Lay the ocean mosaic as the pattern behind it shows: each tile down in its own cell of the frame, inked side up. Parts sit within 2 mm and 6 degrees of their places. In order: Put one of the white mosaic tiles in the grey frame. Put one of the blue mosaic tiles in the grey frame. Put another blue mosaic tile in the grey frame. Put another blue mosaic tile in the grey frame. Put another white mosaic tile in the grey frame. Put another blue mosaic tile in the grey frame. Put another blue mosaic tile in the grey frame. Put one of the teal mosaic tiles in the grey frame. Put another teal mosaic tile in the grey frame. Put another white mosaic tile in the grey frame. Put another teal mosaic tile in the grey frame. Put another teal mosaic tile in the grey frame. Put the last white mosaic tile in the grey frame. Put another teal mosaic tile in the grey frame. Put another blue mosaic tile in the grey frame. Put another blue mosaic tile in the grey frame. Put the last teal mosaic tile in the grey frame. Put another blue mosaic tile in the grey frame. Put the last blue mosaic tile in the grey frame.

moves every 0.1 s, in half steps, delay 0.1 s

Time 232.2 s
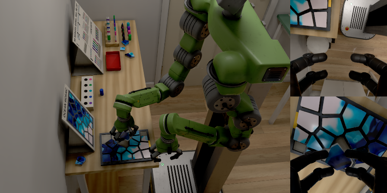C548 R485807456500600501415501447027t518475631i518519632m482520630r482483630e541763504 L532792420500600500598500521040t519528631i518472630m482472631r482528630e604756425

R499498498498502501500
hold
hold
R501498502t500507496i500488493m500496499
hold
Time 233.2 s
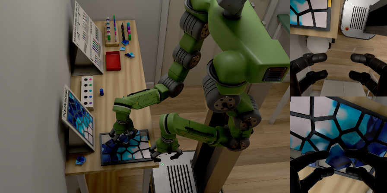C548 R484813456500600500411500454027t518476630i518519632m482520630r482484630e542764505 L532792420500600500598500521040t519528631i518472630m482472631r482528630e604756425

R500532500
R502522501
R502514501
R501510502
R501506502
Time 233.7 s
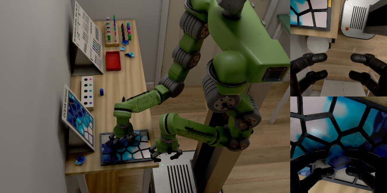C548 R484819455500600500411500455027t518476630i518519631m482520630r482484630e542764505 L532792420500600500598500521040t519528631i518472630m482472631r482528630e604756425

Rt500503498i500493496m500498499r500503498
R502502501t500501500i500500501m500501500r500501500
Rt500499500i500501501r500499500
Rt500498500i500502501m500502500r500498500
Rt500497500i500503501m500503500r500497500
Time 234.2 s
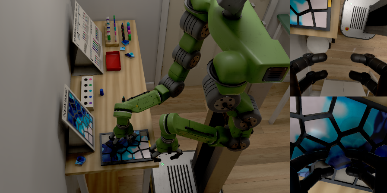C548 R484819455499600500411499455029t518474630i518519631m482521630r482483631e542764505 L532792420500600500598500521040t519528631i518472630m482472631r482528630e604756425

Rt500497500i500505501m500504500r500497500
Rt500496501i500510500m500504500r500492500
Ri500511500
Ri500509500r500494500
Rt500499501i500506500
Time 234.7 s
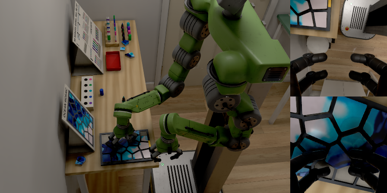C548 R484820455500600500411499455041t518471630i518528630m482526630r482475631e542764505 L532792420500600500598500521040t519528631i518472630m482472631r482528630e604756425

hold
Rt501500501i500501501
R501498502
R501492502i500499501
R501482502i500498501
R502470501t500502500i500497500
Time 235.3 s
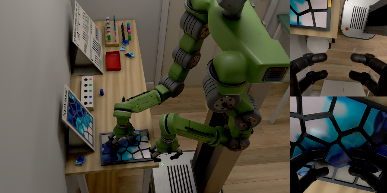C548 R484819456500600500411500455044t519471631i518530631m482526630r482473631e542764505 L532792420500600500598500521040t519528631i518472630m482472631r482528630e604756425

R495464512500498500500t499498499i500502499m500506500r500495499
R484460533500494500500
R472464559500492500500r500496500
R460474583500490500500i500501500
R455486598502488499500
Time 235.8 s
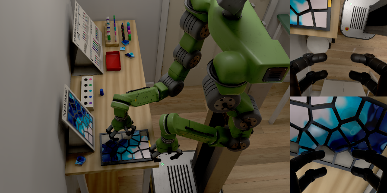C548 R479809464499600499413499451047t518469631i518532630m482531630r482469630e541764508 L532792420500600500598500521040t519528631i518472630m482472631r482528630e604756425

R457494604502488499500
R459496606502488499500
R464498607502488499500
R470498607502488499500
R472498608502488501500
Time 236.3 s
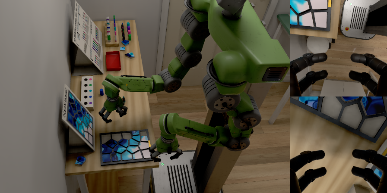C548 R468808492500600499419500442047t518469630i518532630m482532630r482468631e540764515 L532792420500600500598500521040t519528631i518472630m482472631r482528630e604756425

R477500611502488501500
R482498612502486499500
R487498611502486499500
R492498612502488501500
R496498613502488501500
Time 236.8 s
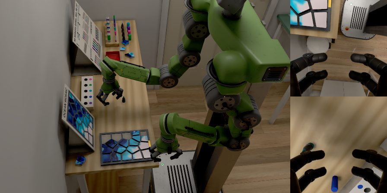C548 R463808521500600499426500433047t518469630i518532630m482532630r482468631e538763522 L532792420500600500598500521040t519528631i518472630m482472631r482528630e604756425

R502498611502488499500
R506498612502488499500
R510498611502488501500
R517498611502488501500
R522496610502488499500
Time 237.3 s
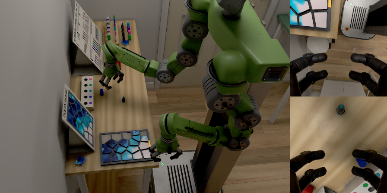C548 R464808550500600499434499425047t518469630i518532630m482532630r482468631e536762530 L532792420500600500598500521040t519528631i518472630m482472631r482528630e604756425

R526496609502488499500
R530496606502488499500
R535498604502488499500
R539496603502488499500
R545496602502488499500
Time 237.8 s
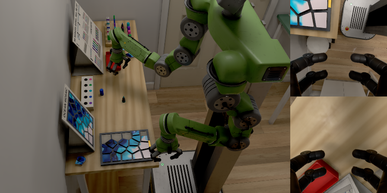C548 R472807579500600499443499418047t518469630i518532630m482532630r482468631e535759539 L532792421500600500598500521040t519528631i518472630m482472631r482528630e604756425

R549498601502488501500
R550500598502488501500
R554500597502488499500
R552502588502488499500
R545506571502490499500
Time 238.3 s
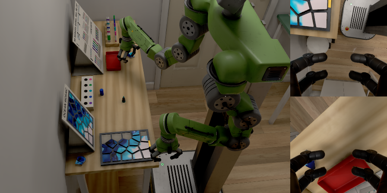C548 R485807606499600499453499412047t518469630i518532630m482532630r482468631e536756551 L532792421500600500598500521040t519528631i518472630m482472631r482528630e604756425

R536510551502492499500
R525512531
R514510515502498499500
R505504505
hold
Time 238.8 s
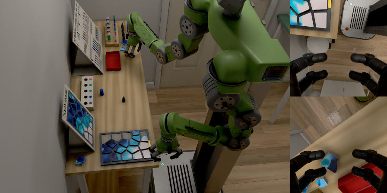C548 R492810616500600499457499409047t518469630i518532630m482532630r482468631e537755555 L532792421500600500598500521040t519528631i518472630m482472631r482528630e604756425

hold
hold
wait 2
R503496495
hold
hold
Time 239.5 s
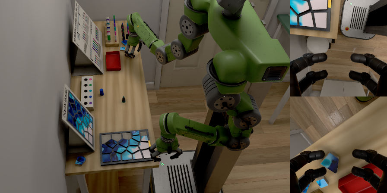C548 R492810616500600500457500410047t518469630i518532630m482532630r482468631e537756554 L532792421500600500598500521040t519528631i518472630m482472631r482528630e604756425

hold
B500499500
B501492500
B502480500
B504471500
B504472500
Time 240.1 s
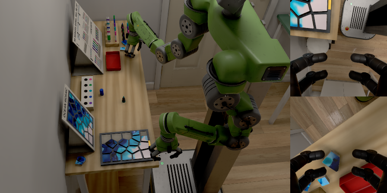C548 R491809620500600501457500410047t518469630i518532630m482532630r482468631e536756561 L531792424500600501598500521040t519528631i518472630m482472631r482528630e603756432

B502483500
hold
hold
R506484482
hold
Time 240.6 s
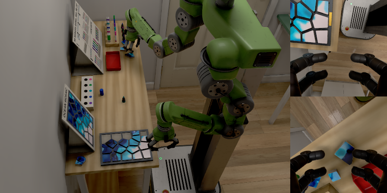C548 R489810627500600500457500410047t518469630i518532630m482532630r482468631e535756565 L530792432500600500598500521040t519528631i518472630m482472631r482528630e602756437

hold
hold
hold
hold
hold
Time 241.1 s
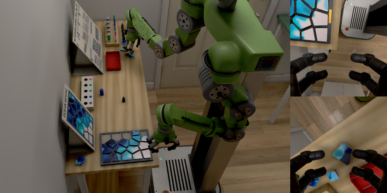C548 R489811628500600499457499410047t518469630i518532630m482532630r482468631e535756565 L530792432500600500598500521040t519528631i518472630m482472631r482528630e602756436

hold
R494494491500498500500
R485496489500496500500
R482498488502496499500
R487498489
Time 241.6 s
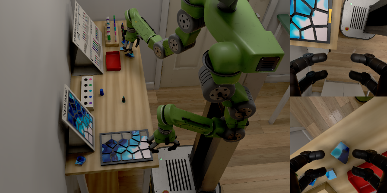C548 R487810625500600500459500409047t518469630i518532630m482532630r482468631e534756565 L530792432500600500598500521040t519528631i518472630m482472631r482528630e602756436

R494496491500498500500
hold
hold
hold
hold
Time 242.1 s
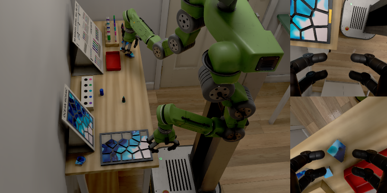C548 R486809624500600500460500408047t518469630i518532630m482532630r482468631e533756564 L530792432500600500598500521040t519528631i518472630m482472631r482528630e602756436

hold
R500498500
hold
R502498499
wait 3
R499512498
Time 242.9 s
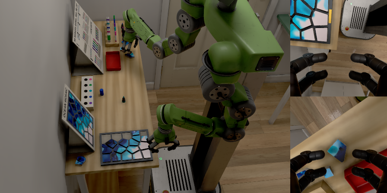C548 R486810625500600500460500408047t518469630i518532630m482532630r482468631e533755564 L530792432500600500598500521040t519528631i518472630m482472631r482528630e602756436

R499526498
R499538498
R499542498501500502500
R500536500
R502530499
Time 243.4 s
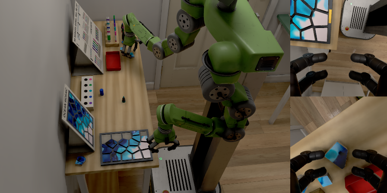C548 R485819625500600500460500408047t518469630i518532630m482532630r482468631e533756564 L530792432500600500598500521040t519528631i518472630m482472631r482528630e602756436

R501520498
R501510498
hold
hold
Rt500502500i500497500m500497500r500503500
Rt500504500i500495500m500495500r500505500
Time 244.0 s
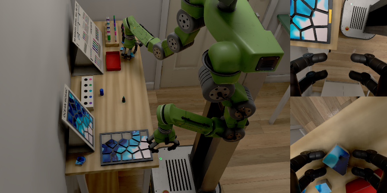C548 R485822625500600500460500408046t518469630i518531630m482531630r482469631e533757564 L530792432500600500598500521040t519528631i518472630m482472631r482528630e602756436

Rt500506500i500495500r500505500
Rt500505500i500495500m500495500r500505500
Rt500504500i500495500m500495500r500505500
Ri500495500m500495500r500505500
Rt500497500i500501500m500495500r500505500
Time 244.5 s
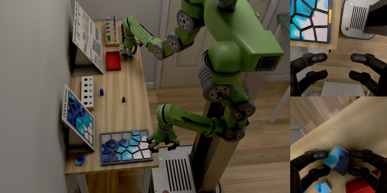C548 R485822625500600500460500408032t518476631i518524631m482524630r482477631e534757564 L530792432500600500598500521040t519528631i518472630m482472631r482528630e602756436

Ri500502500m500495500r500502500
Rt500499500i500499500m500500501r500501500
Rt500503499i500495498m500498499r500503498
Rt500506498i500492497m500495497r500506497
Ri500492497
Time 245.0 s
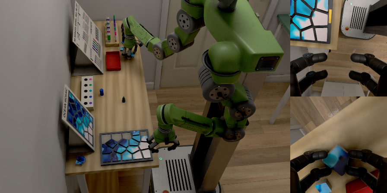C548 R485822625500600500460500408034t518474630i518524630m482521630r482478631e534757564 L530792432500600500598500521040t519528631i518472630m482472631r482528630e602756436

Ri500491497m500494498r500507497
R502500499t500505498i500490496m500493497r500508496
Rt500506498r500509496
Ri500489496m500492497
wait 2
R501498498
R501494498
R502484499
R499472498500498500500
